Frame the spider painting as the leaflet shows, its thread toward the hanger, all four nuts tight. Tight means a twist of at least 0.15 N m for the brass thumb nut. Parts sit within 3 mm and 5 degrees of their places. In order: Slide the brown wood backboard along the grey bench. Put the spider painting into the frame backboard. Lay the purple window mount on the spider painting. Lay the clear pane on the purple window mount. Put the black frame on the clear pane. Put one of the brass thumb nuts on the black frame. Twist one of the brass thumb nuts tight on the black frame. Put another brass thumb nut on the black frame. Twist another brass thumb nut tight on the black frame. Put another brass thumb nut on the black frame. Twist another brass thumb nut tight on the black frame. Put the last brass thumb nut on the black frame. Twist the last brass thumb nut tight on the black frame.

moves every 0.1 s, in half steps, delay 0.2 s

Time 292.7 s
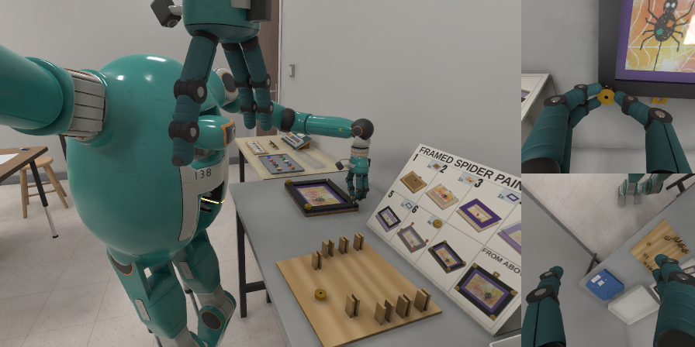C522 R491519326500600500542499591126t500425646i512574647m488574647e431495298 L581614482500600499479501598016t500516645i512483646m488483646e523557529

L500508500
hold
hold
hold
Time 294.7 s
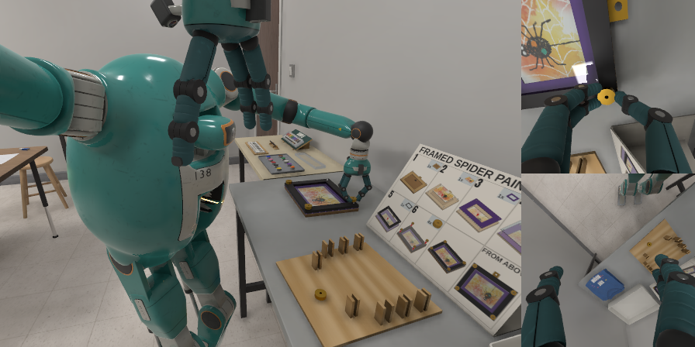C522 R491519326500600500542499591126t500425646i512574647m488574647e431495298 L582615482500600499599500485016t500517645i512483646m488484646e527548531

L502502499500590500500
L502502499501590497500
L500502500501590497500
L500500500499590498500
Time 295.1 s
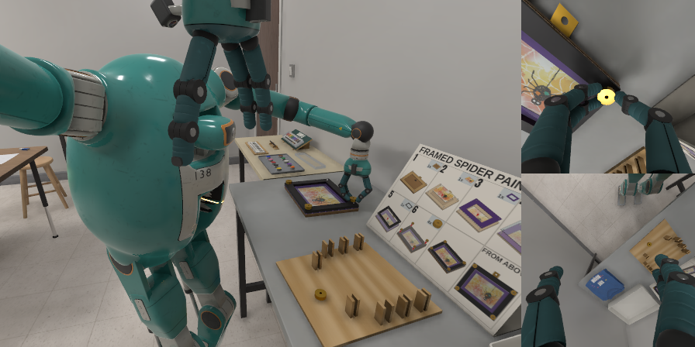C522 R491519326500600500542499591126t500425646i512574647m488574647e431495298 L582615481500600499569500427016t500517645i512483646m488484646e528545531

L500502500499590498500
L499502498499590498500
L499502498501590497500
L499502498501590497500
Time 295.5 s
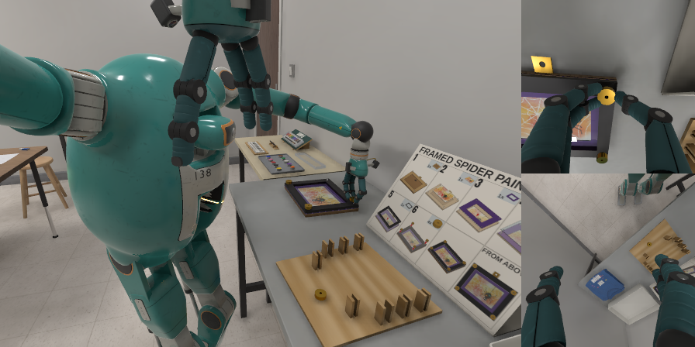C522 R491519326500600500542499591126t500425646i512574647m488574647e431495298 L582615481500600499508499400016t500517645i512483646m488484646e528543532

L500500500499590498500
L500500500500590500500
L498502501502590499500
L498502501501590497500
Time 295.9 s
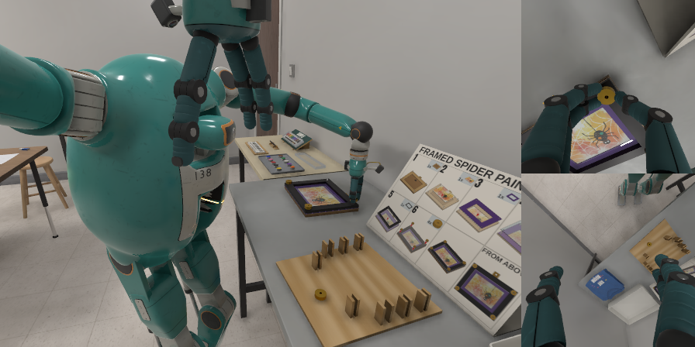C522 R491519326500600500542499591126t500425646i512574647m488574647e431495298 L581615481500600499444499417016t500517645i512483646m488484646e529542532

L500500500499590498500
L499500498499590498500
L500502500499590498500
L500502500501590497500
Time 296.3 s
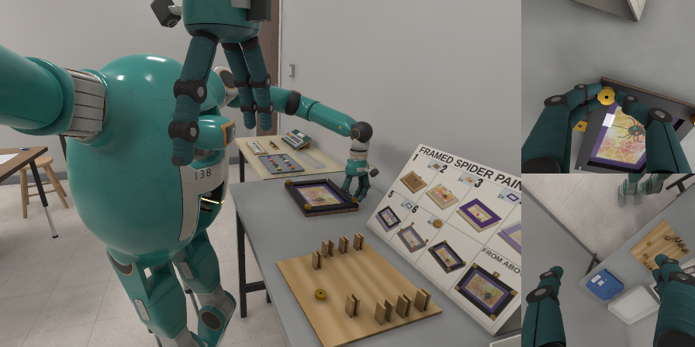C522 R491519326500600500542500591126t500425646i512574647m488574647e431495298 L581615481500600499405500469016t500517645i512483646m488483646e529540532

L500502500502590499500
L499500498500588500500
L499500498500560500500
L500500500499526498500
